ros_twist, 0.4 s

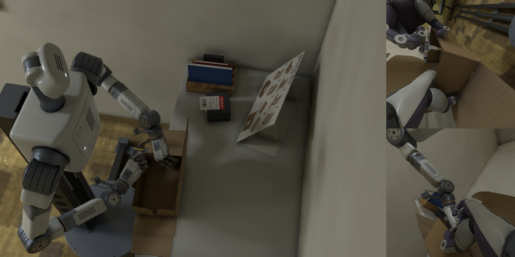R 251 101 86, 32 73 -60, 24 55 80, 24, tips 18 20 106, 17 75 108, 6 43 74, -10 40 66, -21 39 59. L 363 151 20, 57 2 -82, -6 100 -2, 0, tips 16 -38 124, 22 -50 124, 5 -51 126, -12 -51 121, -28 -50 109. Camera 686 -720 1793, -13 51 -85, 98 20 -3

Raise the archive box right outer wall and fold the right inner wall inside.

right_twist: {linear: {x: -0.042, y: -0.024, z: 0.006}, angular: {x: -0.03, y: 0.02, z: 0.02}}
right_gripper: {position: 0.025}
right_thumb: {thumb_x: 0.004, thumb_y: -0.004, thumb_z: 0.001}
right_index: {index_x: 0.000, index_y: 0.000, index_z: 0.000}
right_middle: {middle_x: 0.000, middle_y: 0.000, middle_z: 0.000}
right_ring: {ring_x: 0.000, ring_y: 0.000, ring_z: 0.000}
right_little: {little_x: 0.000, little_y: 0.000, little_z: 0.000}
left_twist: {linear: {x: -0.003, y: 0.002, z: 0.000}, angular: {x: 0.02, y: -0.20, z: 0.00}}
left_gripper: {position: 0.000}
left_thumb: {thumb_x: 0.000, thumb_y: 0.000, thumb_z: 0.000}
left_index: {index_x: 0.000, index_y: 0.000, index_z: 0.000}
left_middle: {middle_x: 0.000, middle_y: 0.000, middle_z: 0.000}
left_ring: {ring_x: 0.000, ring_y: 0.000, ring_z: 0.000}
left_little: {little_x: 0.000, little_y: 0.000, little_z: 0.000}
